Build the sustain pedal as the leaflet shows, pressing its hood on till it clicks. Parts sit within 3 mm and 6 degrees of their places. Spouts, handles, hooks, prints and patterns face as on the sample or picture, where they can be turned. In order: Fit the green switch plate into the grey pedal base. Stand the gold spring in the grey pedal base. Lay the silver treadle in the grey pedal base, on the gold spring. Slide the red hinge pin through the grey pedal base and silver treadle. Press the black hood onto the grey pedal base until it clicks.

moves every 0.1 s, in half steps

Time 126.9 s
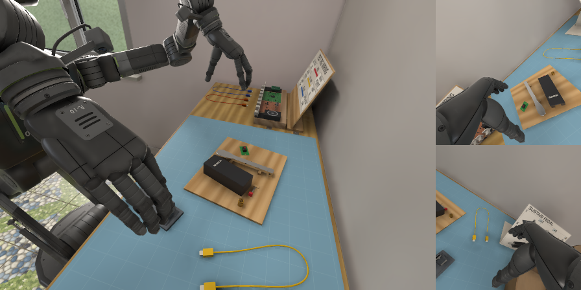C537 R474557294500600500591500459096t515488623i521606624m504606625r487607622l472604602e393550268 L510554396500600500409500541096t515512623i521394624m504394625r487393622l472396602e464550466

R497498499 L497498499
B502505500
B506516499
B512530497
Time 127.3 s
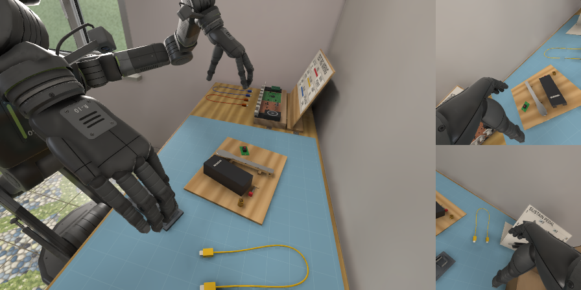C537 R475557294500600501591500459096t515488623i521606624m504606625r487607622l472604602e395550270 L511553397500600501409500541096t515512623i521394624m504394625r487393622l472396602e466550468

R506498510 B516542496
L507502512 B519550497
B519550497
B517544497
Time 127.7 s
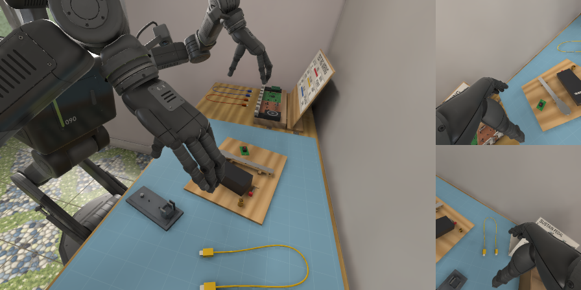C537 R492557312499600500591500458096t515488623i521606624m504606625r487607622l472604602e409550285 L530555414499600500409499542096t515512623i521394624m504394625r487393622l472396602e481551482

B513533497
B507518498
hold
hold
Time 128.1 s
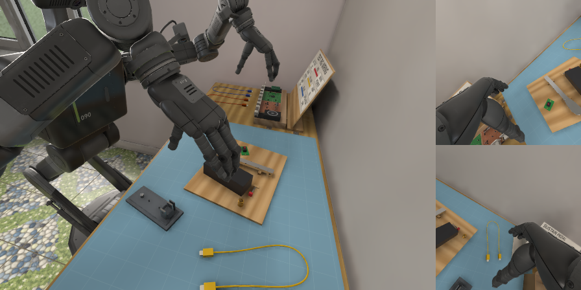C537 R497557316500600500591500458096t515488623i521606624m504606625r487607622l472604602e415550291 L535554418499600500409499542096t515512623i521394624m504394625r487393622l472396602e489550488

hold
hold
hold
hold
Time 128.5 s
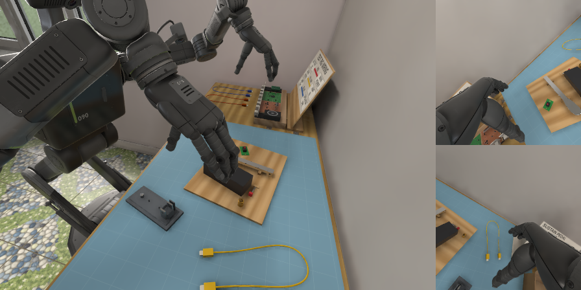C537 R496557315500600500591500458096t515488623i521606624m504606625r487607622l472604602e415550291 L534554418499600500409499542096t515512623i521394624m504394625r487393622l472396602e489550488

hold
hold
hold
hold
hold
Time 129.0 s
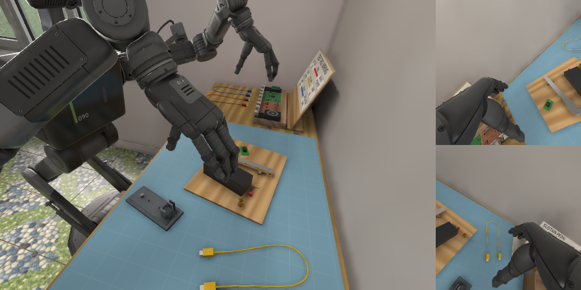C537 R496557315500600500591500458096t515488623i521606624m504606625r487607622l472604602e415550291 L534554418499600500409499542096t515512623i521394624m504394625r487393622l472396602e489550488

hold
Li501500500r500508501l500501501
Li502500500m501500500r500538496l502520507
Li502500500m502500500r502563471l505552498
Lr502553450l507562471
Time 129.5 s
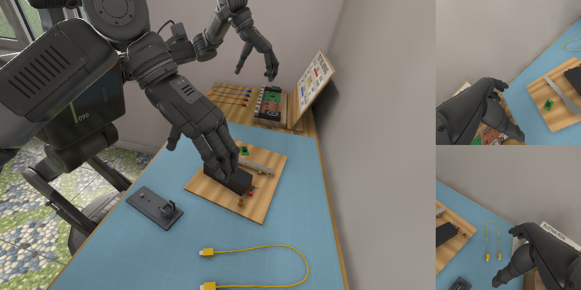C537 R496557315500600500591500458096t515488623i521606624m504606625r487607622l472604602e415550291 L534554418499600500409499542096t515512623i523395624m505394625r487434615l474420609e489550488

Lr502526452l505541452
Lr501504473
Ll500500483
hold
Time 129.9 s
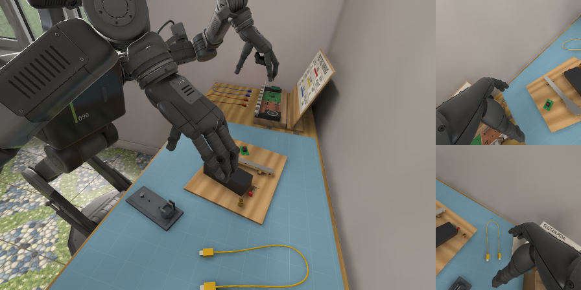C537 R496557315500600500591500458096t515488623i521606624m504606625r487607622l472604602e415550291 L534554418499600500409499542096t515512623i523394624m506394625r490460567l478462562e489550488

R495498498 Lt500495501i501509501m500506500r500500499l500499498
R490498496 L497498497500498500500t500489501i501514501m500511500r500500499
R471498488 L497498493500494500500t500488501i500514500m500512500
R446498479 L497502486500490500500t500487500i500511500m500512500
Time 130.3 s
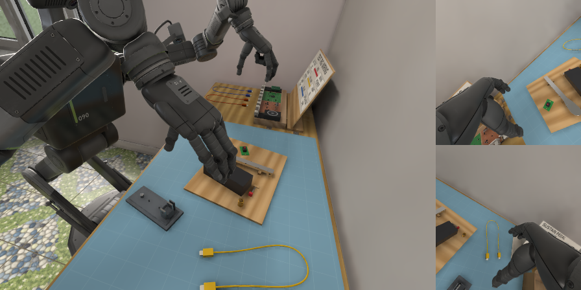C537 R494557315500600500591500458096t515488623i521606624m504606625r487607622l472604602e414550290 L534554417499600500409499541081t515502624i524408625m506404625r490460566l478461560e489550488

R419498466 L496516478500484500500t500488500i500512500m500512500l501500500
R400498454 L493538473500480500500t500487500i500513500m500512500
R387498449e396502451 L495560472500480500500t500487500i500512500m500512500
R384500447e385500456 L496576474499478498500t500489500i500512500m500512500
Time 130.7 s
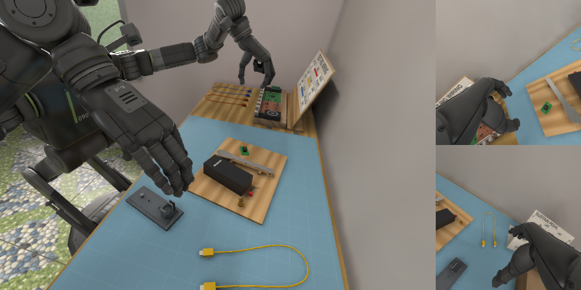C537 R476557306500600500591500458096t515488623i521606624m504606625r487607622l472604602e398552281 L534561412499600500404499529051t515487624i524423625m506419625r490460566l479461560e491552485

R391510453e391514464 L496584474499478498500t500490500i500512500m500512500
R406526460e401526473 L496590474500478500500t500491500i500505500m500512500
R432534471e424528483 L498590473500478500500t500491500i500505500m500505500
R461528483e451518492 L498588473500478500500t500497500i500502500m500505500
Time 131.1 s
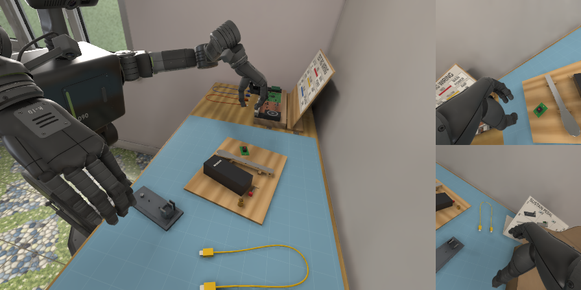C537 R458562298500600500591500458096t515488623i521606624m504606625r487607622l472604602e378556275 L533579407500600500401500514028t515475624i524433625m506433625r490460566l479461560e492559483

R481518495 L498588473500478500500t500496500
L498588475500480500500t500497499i500502499m500503499l500500499
R496500501 L497586475500480500500t501490498i499505499m500505498r500500498l500500498
L496580478500482500500t500499500i500501500m500501500r500500499l500501500e505532474
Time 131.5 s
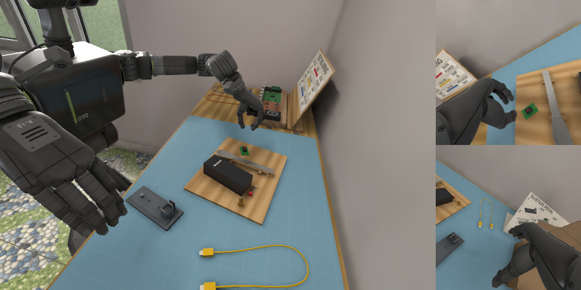C537 R455564297500600500591500458096t515488623i521606624m504606625r487607622l472604602e374557275 L533595402500600500400500501021t515471624i524436625m506436625r490460566l479461559e494567478

L498564484500486500500t500496499i500502500m500502500r500500499l500500499e504524479
L499540492499492498500t499504501i500497501m501497501r500500501l500500501
L499520496500496500500
hold
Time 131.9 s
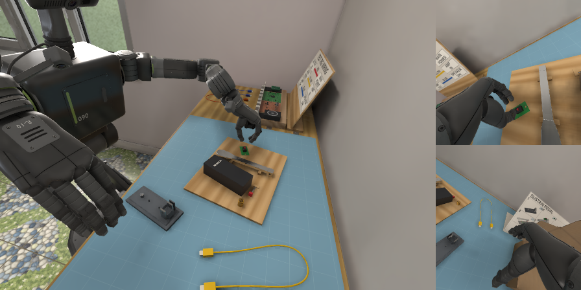C537 R455564297500600500591500458096t515488623i521606624m504606625r487607622l472604602e374557275 L533606399500600500400500493018t515469624i523437625m506436625r490460565l478461559e494571475

hold
hold
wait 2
R499496503 L500494504
hold
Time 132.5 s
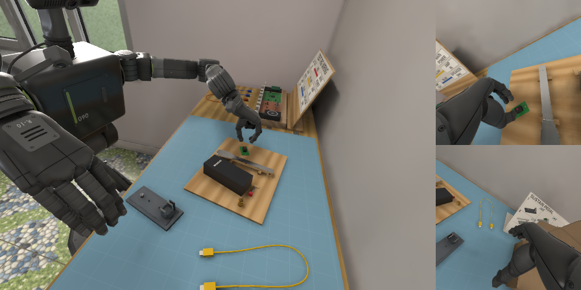C537 R455564297500600500591500458096t515488623i521606624m504606625r487607622l472604602e374557275 L533606399499600500400499493021t515471624i523435626m507435625r490460566l478461560e494571474

hold
hold
R499498503
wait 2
L499514503499500498500
L499528503
L500542504
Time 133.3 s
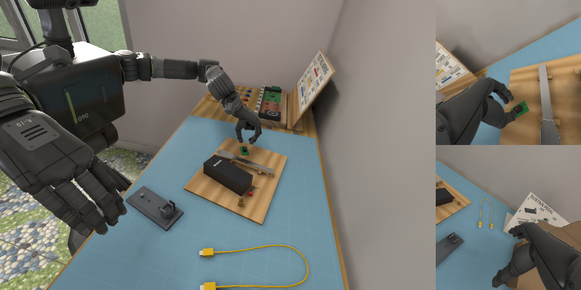C537 R455564297500600500591500458096t515488623i521606624m504606625r487607622l472604602e374557275 L533609399500600500400500493021t515471624i523435626m507435625r490460566l478461560e494572475

L499544503t500497500i500504500m500503500
L499538503t500495500i500506500m500505500
L498526501t500495500i500506500
L499512503t500495500i500506500m500505500
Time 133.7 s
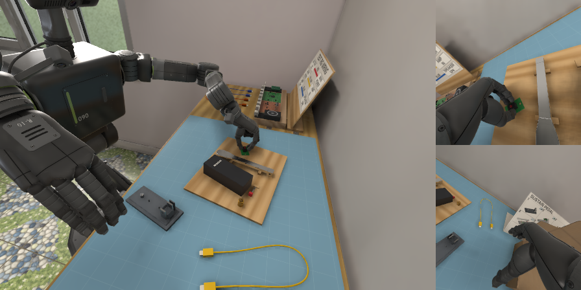C537 R455564297500600500591500458096t515488623i521606624m504606625r487607622l472604602e374557275 L533617399500600500400500493013t515467624i523440626m507439625r490460566l478461560e494576476

Lt500501500i500507499m500505500
Lt500499500i500502499m499501500
Lt501492498i499503499m499502499r500500499l500500499
Lt502485496i499504499m499503498r500500497l501500497
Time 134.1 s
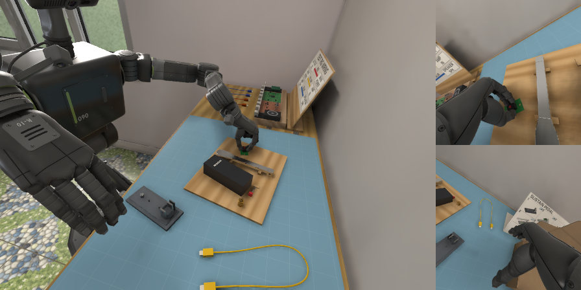C537 R455564297500600500591500458096t515488623i521606624m504606625r487607622l472604602e374557275 L533617399500600500400500493011t515468625i524443626m506441626r490460566l478461560e494576476

Lt502483494i499507497m500505497
Lt502485495m500506497r500500497l501499497
Lt501485495i498509497m500507497r500500497l501500498
Ll500500498
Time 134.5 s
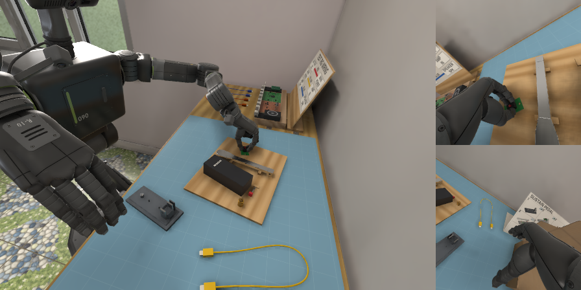C537 R455564297500600500591500458096t515488623i521606624m504606625r487607622l472604602e374557275 L533617399500600500400500493009t515466624i524442626m506441625r490460562l479460556e494576476

Lr500500497l500500498
hold
L497490499500504500500r500499497l500499498
L491478495500506500500
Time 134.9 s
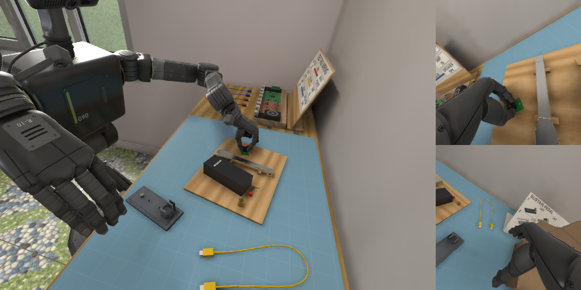C537 R455564297500600500591500458096t515488623i521606624m504606625r487607622l472604602e374557275 L533617399500600500400500493009t515466624i523442626m507441625r490460559l479460554e494576476

L478452483500518500500e503476497
L460426464500536500500r500499498l500499498e504464494
L438422443499556498500e505464491
L419444427500572500500e505478485
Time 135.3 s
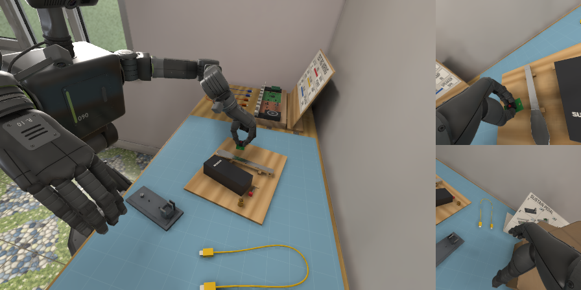C537 R455564297500600500591500458096t515488623i521606624m504606625r487607622l472604602e374557275 L526605392501600500401501516009t515466624i523442626m507441625r490458556l478459551e494570475

L409472418500580500500r499498499e505494481
L408488416500584500500e505502474
L405496413498586501500e504508468
L406496415498586501500e505508459
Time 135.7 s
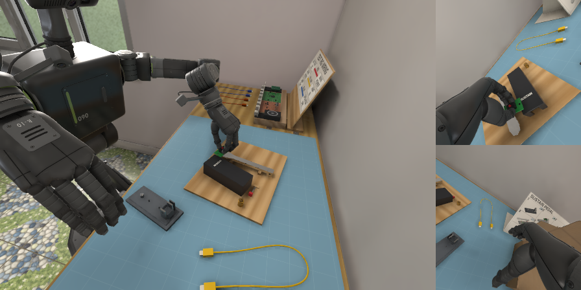C537 R455564297500600500591500458096t515488623i521606624m504606625r487607622l472604602e374557275 L508602376500600500425500566009t515466624i523442626m507441625r490457556l478459551e495569470

L403498414498586501500e505508448
L406500415500586500500
L407498414498586501500
L405498413499586503500
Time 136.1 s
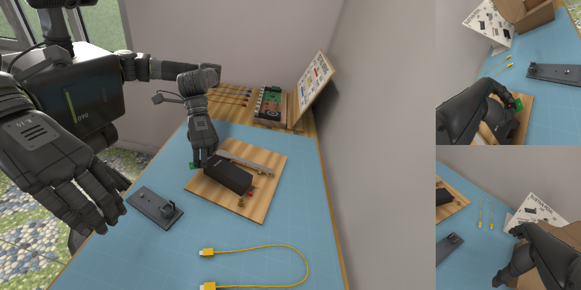C537 R455564297500600500591500458096t515488623i521606624m504606625r487607622l472604602e374557275 L489602358500600500476500597009t515466624i523442626m507441625r490457556l478459551e496571458

L406500415498584501500
L408504416500584500500
L413518423498578501500
L426540435498568501500
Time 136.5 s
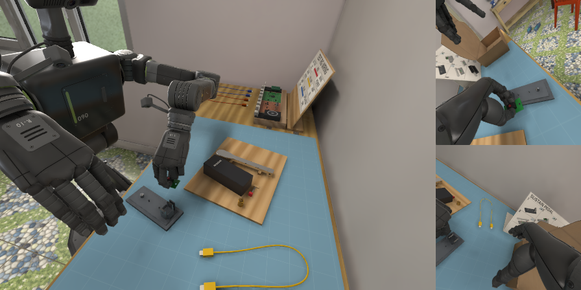C537 R455564297500600500591500458096t515488623i521606624m504606625r487607622l472604602e374557275 L473602343500600501526500597009t515466624i523442626m507441625r490457556l478459551e493574437

L445550453498550501500
L468540474499530498500
L486522491499514498500
L496510500
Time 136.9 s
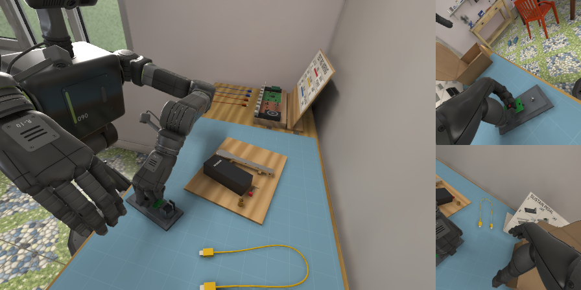C537 R455564297500600500591500458096t515488623i521606624m504606625r487607622l472604602e375557275 L463611334500600500554500584009t515466624i523442626m507441625r490457556l478459551e490579428

L499502503498500501500
hold
hold
hold
hold
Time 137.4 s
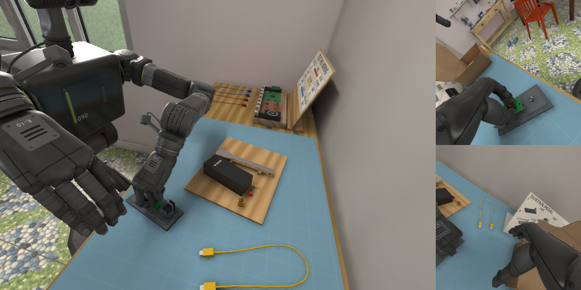C537 R455564297500600500591500458096t515488623i521606624m504606625r487607622l472604602e374557275 L463612334499600500554501584009t515466624i523442626m507441625r490457556l478459551e490580428

hold
L499498503500498500500
L498498505501496502500
L498500505501496502500
L500502504
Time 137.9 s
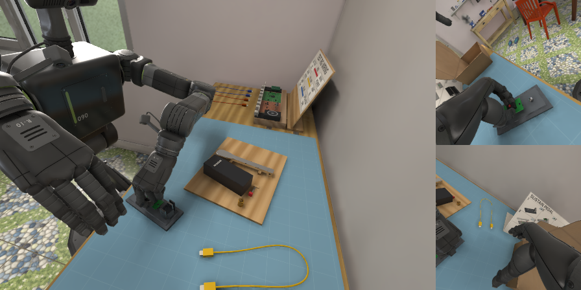C537 R455564297500600500591500458096t515488623i521606624m504606625r487607622l472604602e374557275 L463612334498600500553501585009t515466624i523442626m507441625r490457556l478459551e490580428

L499506503
L499508503
L499510503
L499510503
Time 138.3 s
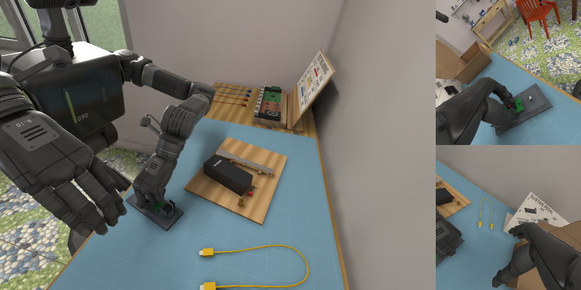C537 R455564297500600500591500458096t515488623i521606624m504606625r487607622l472604602e374557275 L463614334498600500552501585009t515466624i523442626m507441625r490457556l478459551e490581429

L499510503e501500502
L499510503
L499506503
L499504503
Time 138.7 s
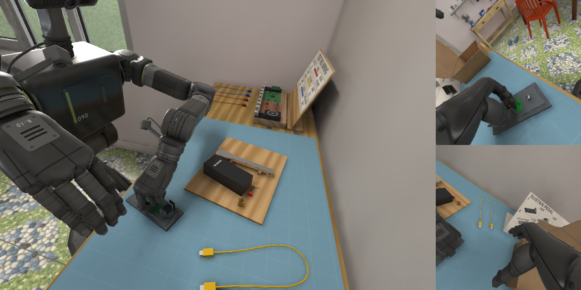C537 R455564297500600500591500458096t515488623i521606624m504606625r487607622l472604602e374557275 L463616334498600500552501585009t515466624i523442626m507441625r490457556l478459551e490581429

hold
hold
L499498503t502489497i499507497m500505498
L499496503t501496499i500503499m500502499
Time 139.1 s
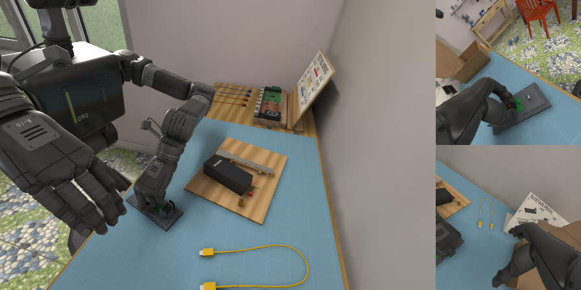C537 R455564297500600500591500458096t515488623i521606624m504606625r487607622l472604602e374557275 L463616334498600500552501585010t515466624i523443626m507441625r490457556l478459551e490582429

Lt500501500i500499500m500499500
L499494503t500501500i500498500
L499482503t500501500i499498500m500498500
L503468501499496498500t500502500i499498500m500497500
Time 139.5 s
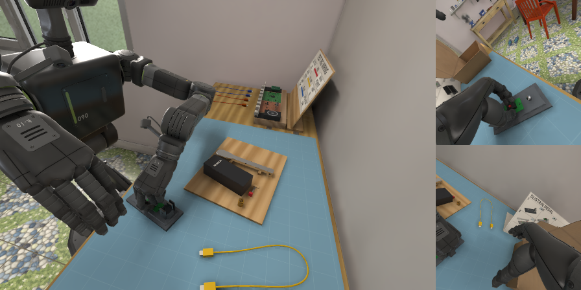C537 R455564297500600500591500458096t515488623i521606624m504606625r487607622l472604602e374557275 L463614334498600500552501585014t515468625i523440626m507439625r490457556l478459551e490581429

L520446503499486498500t500505500i500493500m500494500r500501501l500501501
L545436504500474500500i500493500r500501502l501502503
L583448508500454500500t500503500r500502506l501502505
L613474508500438500500i500498500r500501504l501501503
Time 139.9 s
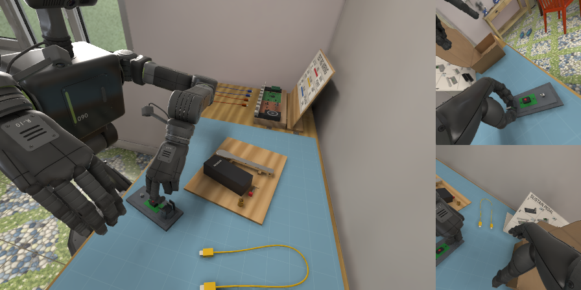C537 R455564297500600500591500458096t515488623i521606624m504606625r487607622l472604602e374557275 L475605335499600500532500595024t515473625i523433626m507434625r490459560l479461555e492575431

L634492511499426498500r500503504l500500502e515476537
L640496511499420498500r500501505l500500502e511476528
L644498509499418498500i501501499e506476515
L639496509499420498500r500499503
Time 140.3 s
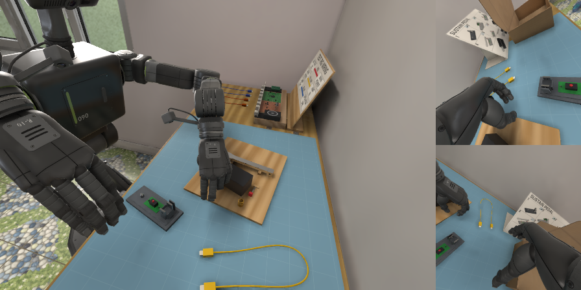C537 R455564297500600500591500458096t515488623i521606624m504606625r487607622l472604602e375557275 L503604336499600500478500598024t515473625i524434625m507434625r490460565l478461557e494571437

L629498509499426498500l501500502
L609500508501438497500
L573506505502458499500
L543510504502476499500l500500501
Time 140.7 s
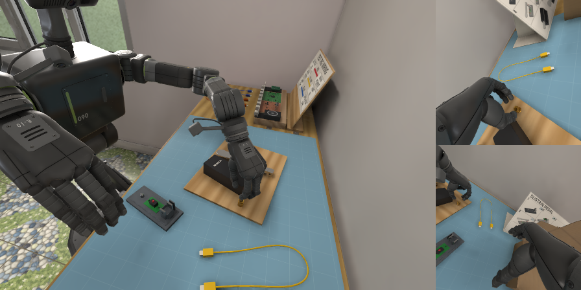C537 R455564297500600500591500458096t515488623i521606624m504606625r487607622l472604602e374557275 L522605337499600500443500582024t515473625i524434625m507434625r490460566l479461559e493568435

L514508503499490498500
hold
hold
hold
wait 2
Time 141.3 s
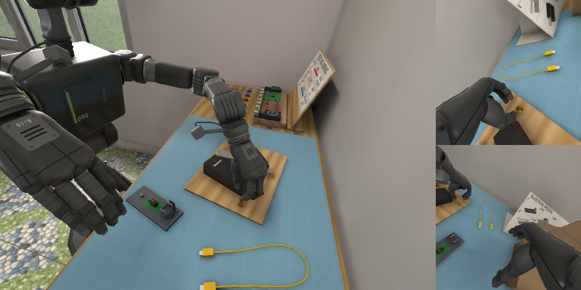C537 R455564297500600500591500458096t515488623i521606624m504606625r487607622l472604602e374557275 L523606337500600500441500581024t515473625i524434625m507434625r490460566l479461559e493568434

hold
L496498501
hold
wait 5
L501512502
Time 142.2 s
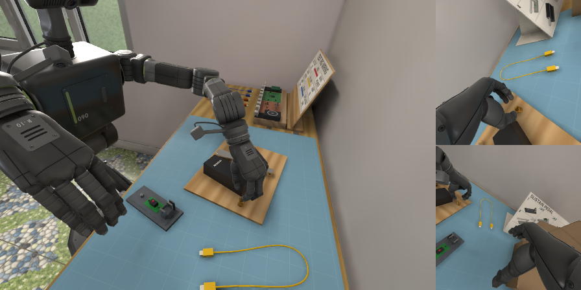C537 R455564297500600500591500458096t515488623i521606624m504606625r487607622l472604602e374557275 L523606337500600500441500581024t515473625i524434625m507434625r490460566l479461559e493569434

L501526502
L501540504
L501540502500500500500t500497500i500502500m500503500e498516501
L499534503t500494500i500504500m500505500
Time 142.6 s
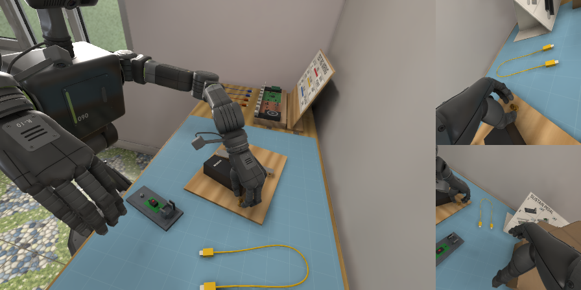C537 R455564297500600500591500458096t515488623i521606624m504606625r487607622l472604602e374557275 L524614337500600500441500581022t515472625i524435625m507435625r490460566l479461559e493572434

L499524503m500505500
Lt500495500i500504500m500505500
L500502504t500495500i500504500m500505500
L499498503t500495500i500504500m500505500
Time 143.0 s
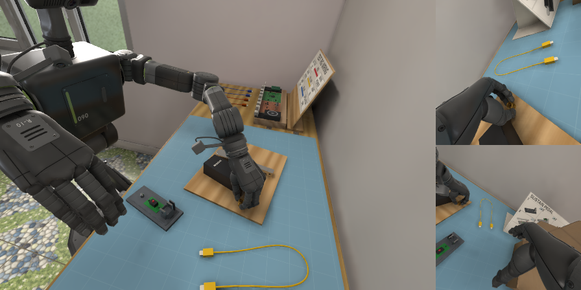C537 R455564297500600500591500458096t515488623i521606624m504606625r487607622l472604602e374557275 L524616337500600500441500581011t515466625i524440625m507440626r490460566l479461559e493573434

Lt500500499i500504501m499500500
Lt500498499i500501500m499502499
Lt501492498i499502499m500504498
Lt501486496i499503498m500507497r500500497l501500497
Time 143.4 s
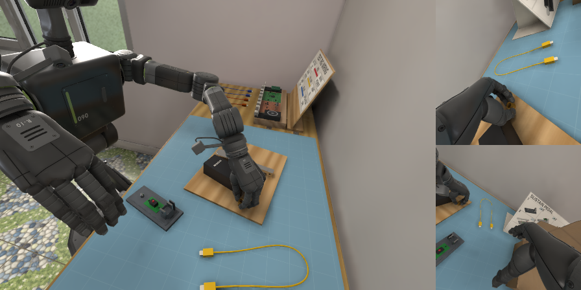C537 R455564297500600500591500458096t515488623i521606624m504606625r487607622l472604602e374557275 L523617337500600500441500581010t515466625i524442625m506441626r490460566l479461559e493573434

Lt501488497
Lr500500497
Li499504499r500500497l501500498
Lt500490497l501500498
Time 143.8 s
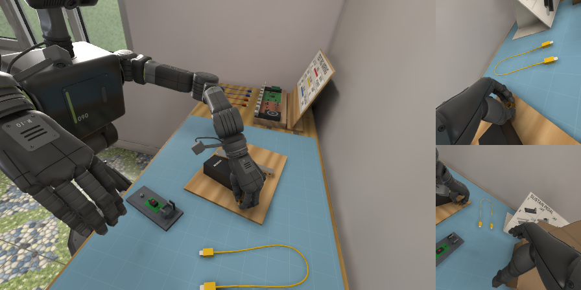C537 R455564297500600500591500458096t515488623i521606624m504606625r487607622l472604602e374557275 L523617337500600500441500581008t516464624i524441625m506441626r490460562l479461556e493573434

L494490502500502500500r500500497l500500498
L486476503500504500500r500500497l500500498
L461454505500514500500
L425434506500526500500r500499497l500499498
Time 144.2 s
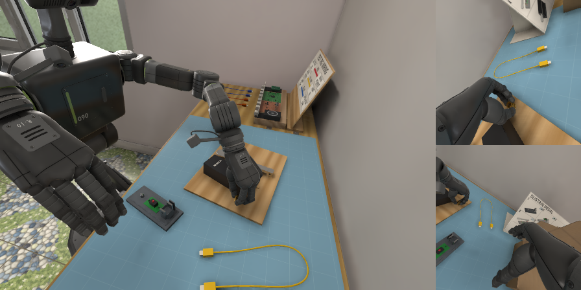C537 R455564297500600500591500458096t515488623i521606624m504606625r487607622l472604602e374557275 L519611337500600500446500584008t516464624i524441625m506441626r490460559l479461553e493572435

L389436508500538500500
L368462510500546500500e506490521
L356484511500550500500t499488496i499506498m500507497r500499499l500499499e504498516
L356496511500552500500t500487496m500508497e501506508
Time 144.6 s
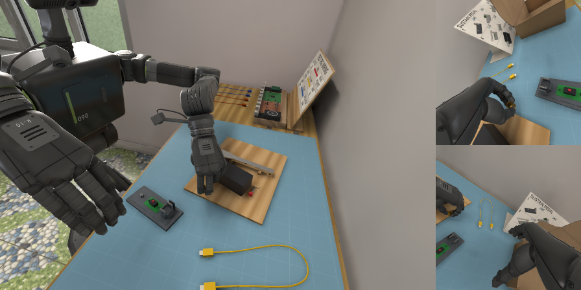C537 R455564297500600500591500458096t515488623i521606624m504606625r487607622l472604602e374557275 L493604339501600500475500597008t515464624i524442625m507441626r490459557l478459551e495569440

L354498511501552502500t500486495r499499499l500499499e499510496
L351500510501552502500r499499499e497510486
L357508510501550502500m499509496r500498499e494514479
L372522508501546502500e492520475
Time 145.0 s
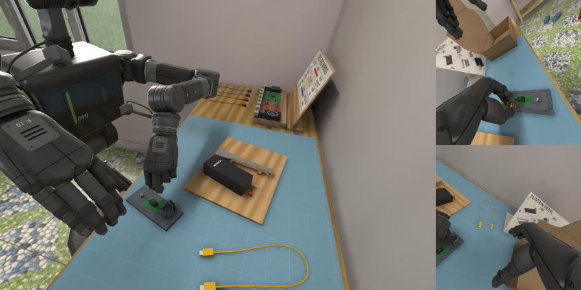C537 R455564297500600500591500458096t515488623i521606624m504606625r487607622l472604602e374557275 L468605340501600500505500600007t515464624i524442625m507441626r490458556l478458551e494571438

L402532507501534502500
L438532506501522502500t499491497i498504498m500507497
L472522505498510501500
L489510504
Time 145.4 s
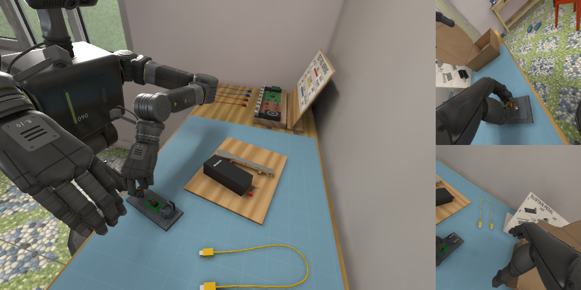C537 R455564297500600500591500458096t515488623i521606624m504606625r487607622l472604602e375557275 L453611341500600500523500597008t515464624i523442625m507441626r490457556l478458551e493575435

hold
hold
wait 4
L501500502500502500500
L501504504503502501500
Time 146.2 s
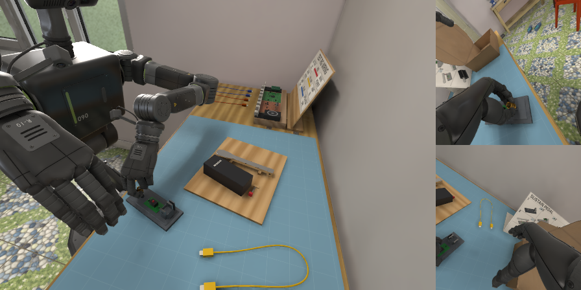C537 R455564297500600500591500458096t515488623i521606624m504606625r487607622l472604602e375557275 L453611341500600500523500597008t514464624i523442625m507441626r490457556l478458551e493575435

L501508504503502501500
L500510504
L499510503
L499510503
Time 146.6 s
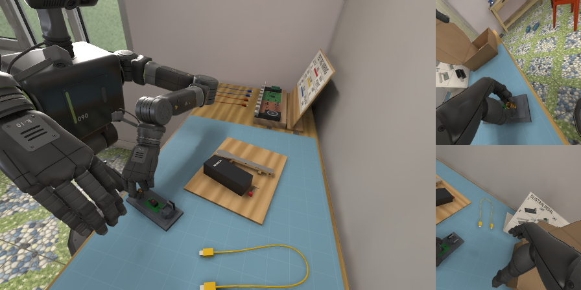C537 R455564297500600500591500458096t515488623i521606624m504606625r487607622l472604602e375557275 L454613342500600501524499597008t514464624i523442625m507441626r490457556l478458551e493577435

L499510503
L499510503
L499506503
hold
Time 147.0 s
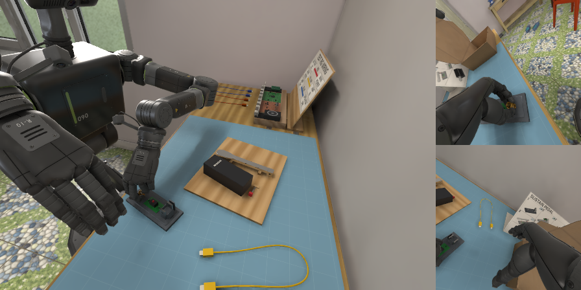C537 R455564297500600500591500458096t515488623i521606624m504606625r487607622l472604602e375557275 L453616342500600501524499597008t514464624i523442625m507441626r490457556l478458551e492578435

hold
Lt500493498i500503499m499505498
Lt500497500i500501500m500502500
Lt500501500i500499500m500499500
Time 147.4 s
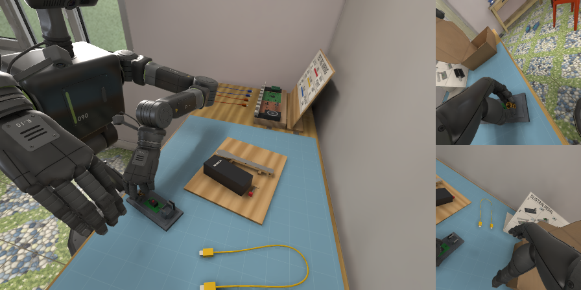C537 R455564297500600500591500458096t515488623i521606624m504606625r487607622l472604602e375557275 L453616342500600501524499597009t514465625i524442625m506441626r490457556l478458551e492578435

L501494502t500501500i500498500
L501484502t500502500i500498500m500498500
L503468503i500498500m500497500
L517444510499502498500t500506499i500494500m500494499r500501501l500501501
